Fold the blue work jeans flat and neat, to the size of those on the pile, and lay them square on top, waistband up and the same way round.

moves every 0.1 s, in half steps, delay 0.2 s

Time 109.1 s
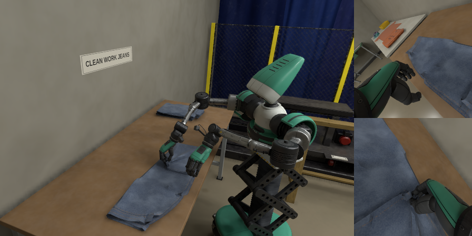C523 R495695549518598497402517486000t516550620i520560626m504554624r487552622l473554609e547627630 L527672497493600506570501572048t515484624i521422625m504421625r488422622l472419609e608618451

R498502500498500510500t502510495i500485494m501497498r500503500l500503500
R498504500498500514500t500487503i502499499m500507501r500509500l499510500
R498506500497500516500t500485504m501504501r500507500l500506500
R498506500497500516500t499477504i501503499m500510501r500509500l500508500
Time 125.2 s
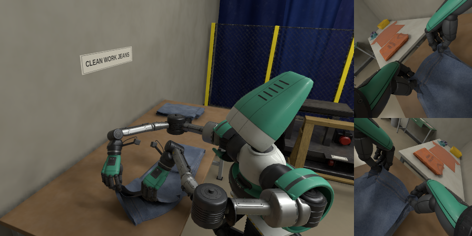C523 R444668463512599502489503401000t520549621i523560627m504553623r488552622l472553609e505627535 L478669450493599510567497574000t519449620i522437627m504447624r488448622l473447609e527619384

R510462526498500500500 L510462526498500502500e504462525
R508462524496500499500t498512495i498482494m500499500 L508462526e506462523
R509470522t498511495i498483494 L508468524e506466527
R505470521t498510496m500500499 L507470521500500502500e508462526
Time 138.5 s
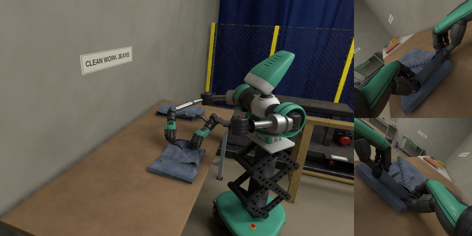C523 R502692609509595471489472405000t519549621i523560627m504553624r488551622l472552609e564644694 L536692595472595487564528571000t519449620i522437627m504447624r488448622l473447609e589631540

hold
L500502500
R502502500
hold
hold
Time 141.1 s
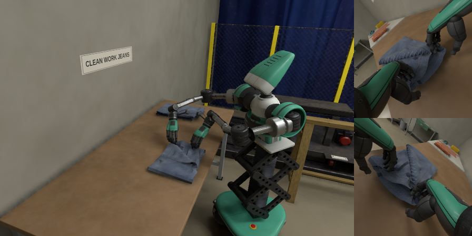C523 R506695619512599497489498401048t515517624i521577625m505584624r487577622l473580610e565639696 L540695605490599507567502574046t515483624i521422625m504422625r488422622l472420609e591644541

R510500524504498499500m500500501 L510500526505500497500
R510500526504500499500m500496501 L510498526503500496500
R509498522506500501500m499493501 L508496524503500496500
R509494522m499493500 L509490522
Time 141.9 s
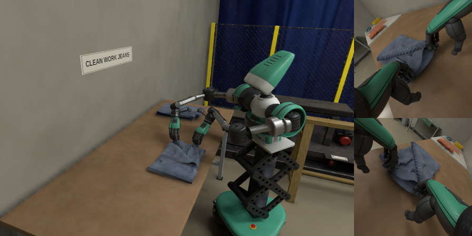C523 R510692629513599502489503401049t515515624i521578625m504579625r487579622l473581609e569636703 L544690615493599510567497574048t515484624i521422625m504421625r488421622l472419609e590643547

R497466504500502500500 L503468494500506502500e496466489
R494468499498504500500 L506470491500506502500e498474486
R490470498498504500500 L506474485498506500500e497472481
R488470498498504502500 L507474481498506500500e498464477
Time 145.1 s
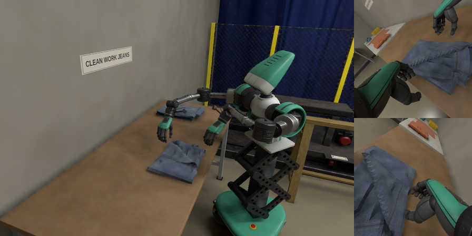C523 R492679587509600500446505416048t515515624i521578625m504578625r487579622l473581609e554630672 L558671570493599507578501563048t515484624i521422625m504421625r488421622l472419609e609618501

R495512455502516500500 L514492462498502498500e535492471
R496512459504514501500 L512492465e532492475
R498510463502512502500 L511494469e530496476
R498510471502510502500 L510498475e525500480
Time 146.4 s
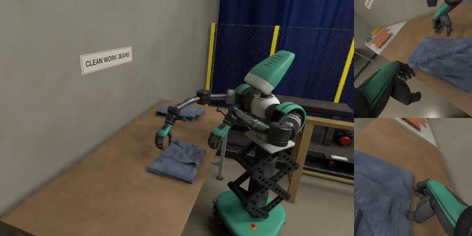C523 R490683574509600502433507426048t515515624i521578625m504578625r487579622l473581609e552630659 L562669558495600507579500562048t515484624i521422625m504421625r488421622l472419609e619617492

R503516492498494502500
R503520492498492502500e500506498
R503522494495492503500
R503522494495492503500 L500498500
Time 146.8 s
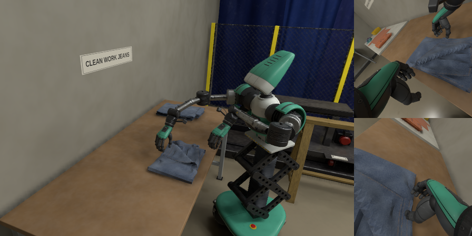C523 R491687572507600500437505423048t515515624i521578625m504578625r487579622l473581609e552632659 L562669558495600507579500562048t515484624i521422625m504421625r488421622l472419609e619617492

R503524496495492503500
R502524498
R502526500
R502524498
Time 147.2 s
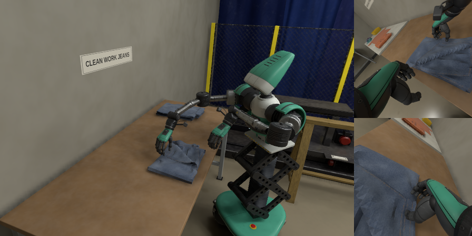C523 R491692571505600498441502420048t515515624i521578625m504578625r487579622l473581609e552635659 L562669558495600507579500562048t515484624i521422625m504421625r488421622l472419609e619617492

R502522498
R500518500
R500516502t500502500i500498500m500498500r500498500l500498500
R502510502t501509499i500495500r500495500l500495500
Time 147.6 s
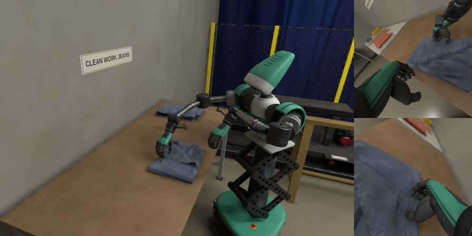C523 R491696571505600498441502420048t515515624i521578625m504578625r487579622l473581609e552637659 L562669558495600507579500562048t515484624i521422625m504421625r488421622l472419609e619617492

R504504503t502521497i500490499m500495500l500495500 L500500500
Rt503534490i499483496m500491498r500496500l500496500
R502502502t504537486i499479494m500488497r500495500l500495500
R501502504t502523491i499484496m500489498r500493500l500493500
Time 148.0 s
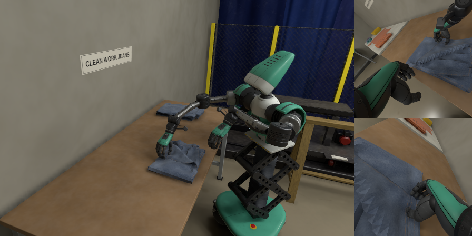C523 R492697571505600498441501420023t516533621i521569624m504573624r487574622l473576609e553637659 L562669558495600507579500562048t515484624i521422625m504421625r488421622l472419609e619617492

R503500505t500503501i500494500m500494500r500492500l500492500
R503498505t499495504i500496501m500498501r500493500l500493500
R504498503502498500500t499494504i500497500r500495500
R501500504t499491504i500499500m500501501r500498500l500499500
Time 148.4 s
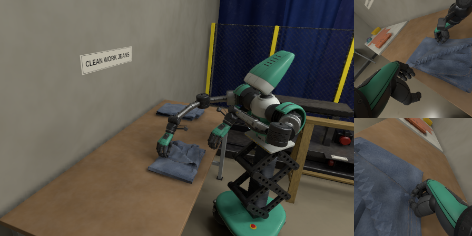C523 R492698572505600498441501420003t517545619i520561624m504564624r487565622l472566610e553637660 L562669558495600507579500562048t515484624i521422625m504421625r488421622l472419609e619617492

R502500502t499488504i500503501r500501500l500502500
R503500505500500498500t499486504i501505502m500502502r500503500l500503500
Rt499490503i501503501m500500501r500501500l500501500
R503500505t500492502
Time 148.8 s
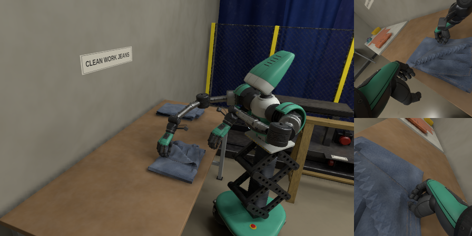C523 R493698573506600499441502419014t515535623i521563625m504565625r487565622l472567610e553637661 L562669558495600507579500562048t515484624i521422625m504421625r488421622l472419609e619617492

Rt500498501i500498500m500497500r500497500l500497500
R503502505t500503500m500499500r500494500l500494500
Rt501514496i499492498m500496499
R503502505502500498500t503527489i499485495m500493497r500495500l500496500
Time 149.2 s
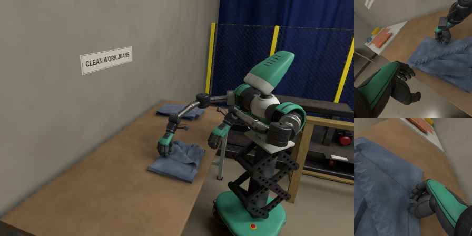C523 R493697573506600499441503419015t515534624i521563625m504564625r487562622l472563610e553637662 L562669558495600507579500562048t515484624i521422625m504421625r488421622l472419609e619617492

Rt505534482i499481492m500489495
R502500502t505529484i499483493m500491496r500497499l500498500
R502500502
Rt505528484i500481492m500490496r501498500
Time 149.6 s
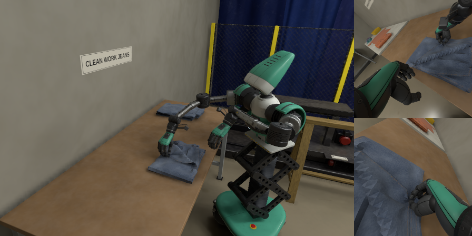C523 R493698574507600500441504419000t515544620i520559624m504560624r487559622l472560610e553637662 L562669558495600507579500562048t515484624i521422625m504421625r488421622l472419609e619617492

Rt505528483i500480491m501489496r501497500l500498500
Rt505529483i499479491
Rm501489496l501498500
Rr500498500
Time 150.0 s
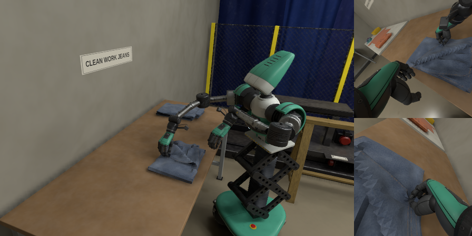C523 R494698574507600500441504419000t514546620i516560624m504560624r488557622l472558610e553637662 L562669558495600507579500562048t515484624i521422625m504421625r488421622l472419609e619617492

Ri504478491m501488495l500499500
Rr500498500l500499500
Rt507529482i504477491
hold
Rt506530482l500499500
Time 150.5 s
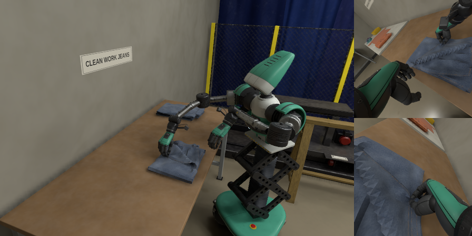C523 R494698574507600500441504419000t514545621i517560625m504560625r488555622l472557610e553637662 L562669558495600507579500562048t515484624i521422625m504421625r488421622l472419609e619617492

Ri500477490m500488495r500499500
hold
hold
R502500500t503530482m500487494r500499499l500499500
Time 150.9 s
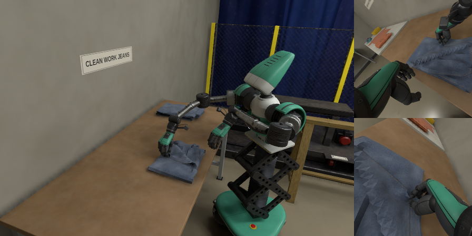C523 R494698574507600500441504419000t517546621i524559625m504559625r488554622l472556610e553637662 L562669558495600507579500562048t515484624i521422625m504421625r488421622l472419609e619617492

Ri495477490
R502492500502502498500r500499500 L501498494
R504482501t503530481r500499500 L498498486
R506474503502504500500t503531481i495476489l500499500 L498498477
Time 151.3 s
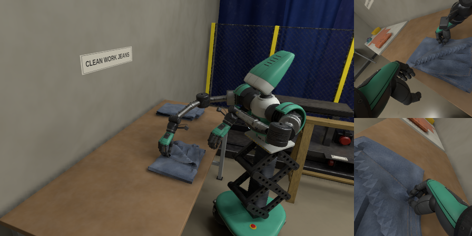C523 R494697574507600500441504419000t518546621i524559626m503558625r488553621l472555610e553637662 L562669558495600507579500562048t515484624i521422625m504421625r488421622l472419609e620617492

R508470503500506500500r500499500e498478510 L498498471
R507466505500506498500 L499498469
R509464506502506498500i496475489m502488495 L497498465
R513468508502506498500r500499500 L498500463
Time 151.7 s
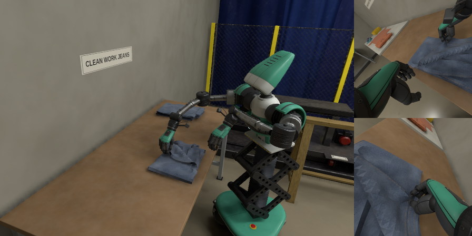C523 R495691575507600501438505421000t517547621i523560626m503558625r488552622l472554610e552633664 L561668552494600507579500562048t515484624i521422625m504421625r488421622l472419609e624618489

R515468508500508500500 L496498461
R519470511500510500500l500499500 L496498459
R522470512498512502500 L496496459
R528470515497514504500 L496496459
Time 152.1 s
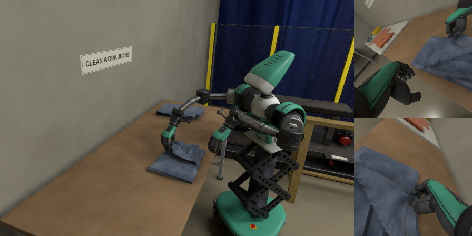C523 R498685577508600501434506425000t517547621i523560626m504557626r488551622l472554610e553629668 L560668544495600507579500562048t515484624i521422625m504421625r488421622l472419609e631619486

R532472517497516504500 L496498459
R535472520497516504500m501487494 L496498461
R539476520495516503500i497474489e510482540 L496498461
R541478521495516503500e512482540 L497498465e530498491
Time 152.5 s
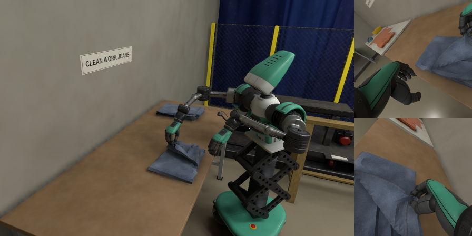C523 R504679580505600498426502433000t517547621i523560626m504558626r488551622l472553610e554626675 L559668536495600507579500562048t515484624i521422625m504421625r488421622l472419609e638620483

R541482523495516503500t504532480i497474488 L497498467
R541486523497516504500r500499500 L496496471
R541494523497516504500 L498498475
R541500521497516506500 L499498482
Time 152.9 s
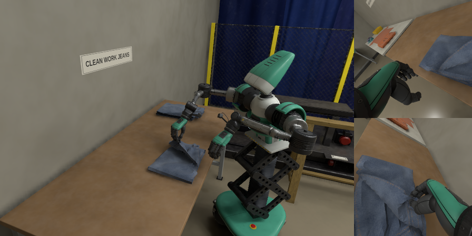C523 R512676584501600494419497442000t517547621i523559626m503557626r488551622l472553610e557624683 L559668529495600506579500562048t515484624i521422625m504421625r488421622l472419609e643620481

R541504521497516506500
R541508521497516506500
R541512523497518506500
R541514521497516506500
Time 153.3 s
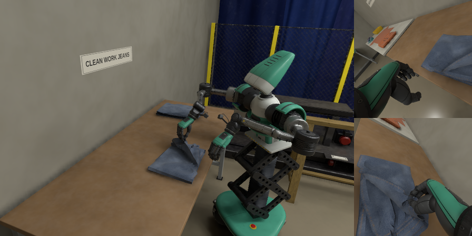C523 R521677589495600491412492453000t518547621i523559626m503557626r488550622l472553610e559625689 L558667526495600506579500562048t515484624i521422625m504421625r488421622l472419609e644620481

R537516520497516504500l500499500e508502515
R535518520499514504500
R534518517499514506500
R532520515499512506500
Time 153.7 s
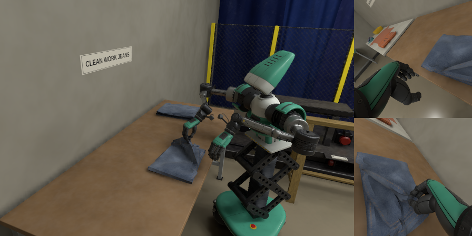C523 R528679592491599490408488462000t518547621i523559626m503557626r488550622l472552610e561626692 L558667526495600506579500562048t515484624i521422625m504421625r488421622l472419609e644620481

R528522515497512506500
R526524514499510504500
R524526514499508504500
R522526512499506504500
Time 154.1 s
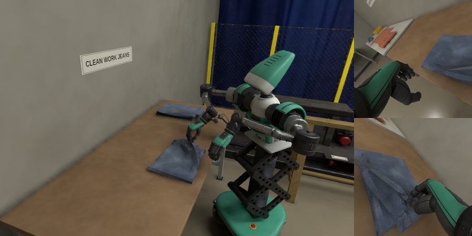C523 R534684595486598490406484470000t518547621i523559626m503557626r488550622l472552610e562629693 L558667526495600506579500562048t515484624i521422625m504421625r488421622l472419609e644620481

R519528511499506504500
R517526509499506504500
R515524508499506504500
R513516506
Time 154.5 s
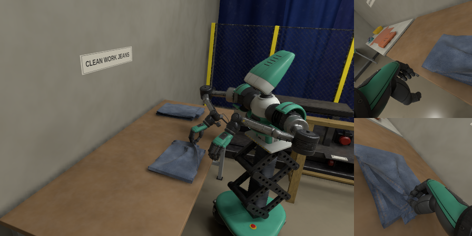C523 R537690598483598490405480474000t518547621i523560626m503557626r488550622l472552610e562632693 L558667526495600506579500562048t515484624i521422625m504421625r488421622l472419609e644620481

R508508503
R502502500500502500500e496494497
hold
R500498500500500500500
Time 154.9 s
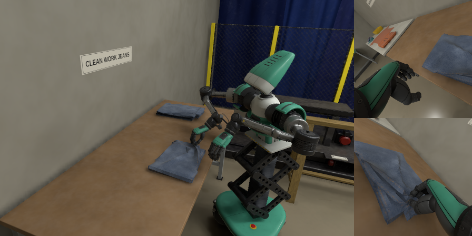C523 R539692598481598490405479476000t518547621i523560626m503557626r488550622l472552610e562634693 L558667526495600506579500562048t515484624i521422625m504421625r488421622l472419609e644620481

hold
R502498500
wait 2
R502500500
R504502501500502500500
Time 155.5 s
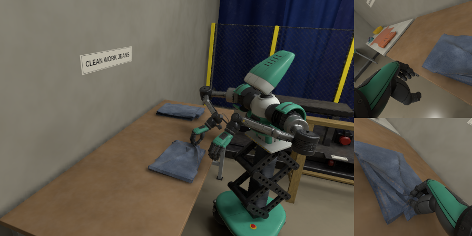C523 R539692598481598490405479476000t518547621i523560626m503557626r488550622l472552610e562633693 L558667526495600506579500562048t515484624i521422625m504421625r488421622l472419609e644620481

R506506499500504500500
R508508499500506500500
R508508499t503531481
R508504499501502494500t501522488i497480491m501492495r500503500l500503500
R506502499502502488500t499504498i497490496m501496498r500505500l500505500
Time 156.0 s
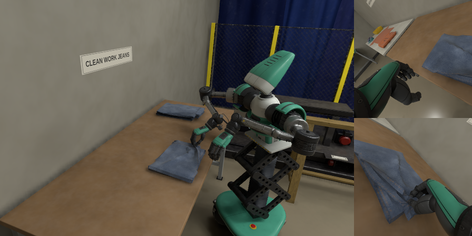C523 R540693598481598490404479479000t518547621i523560626m503557626r488550622l472552610e561634691 L558667526495600506579500562048t515484624i521422625m504421625r488421622l472419609e644620481

R506500499504502486500t497485503i497502499m501506500r500508499l500512500
R506502499504500486500t497488503i497498499m500501499r500506500l500506500
R504502499502500486500t497483502i499503499m500506499r500509500l500507500
R504500499503500484500t499493501i500502500m500503500r500504501l501503500
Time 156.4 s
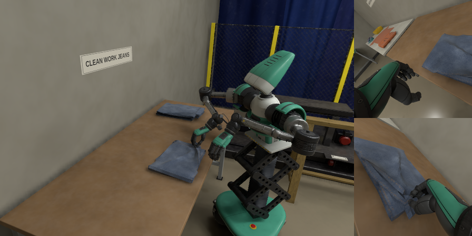C523 R541694598488599492403487480005t516540623i521560626m504559626r488557621l472560610e560634690 L558667526495600506579500562048t515484624i521422625m504421625r488421622l472419609e644620481

R504500499503500484500t500492500i500507500m500509500r500508500l501508500
R508502499504500486500t500499500i500503500m500505500r500503500l500504500
R523504496502500488500t500494500i500507500m500510500r500508500l500508500
R539504494502500490500t500490500i500511500m500514500r500511500l500511500
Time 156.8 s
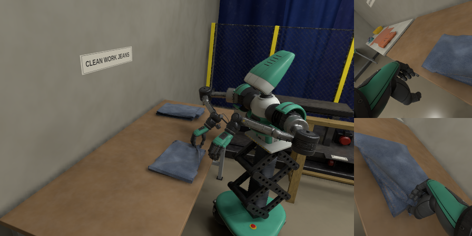C523 R543694598499600494402498480022t515528624i521565625m504566625r488565622l473567610e560633690 L558667526495600506579500562048t515484624i521422625m504421625r488421622l472419609e644620481

R546504493501500492500t500485500i500518500m501520499r500512500l500515500e492498485
R542500492503498492500t500484500i500521499m501521498r500513500l501513500
R532486493503494492500i500517498m501516498r500511500
R521468495501490496500r500507500l500504499
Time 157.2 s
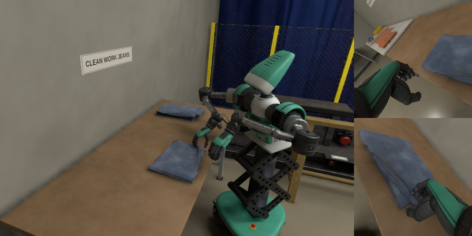C523 R550695596505600495402504480051t515516624i521581626m504584624r488577622l472581610e559633687 L559667526495600506579500562048t515484624i521422625m504421625r488421622l472419609e644621481

R510456500498486498500i501500500m500502500
R503452505498484500500i500494501m500495502l499502500
R496458510498480502500i500493501m499491502
R490466513497478504500i500495501m499491502
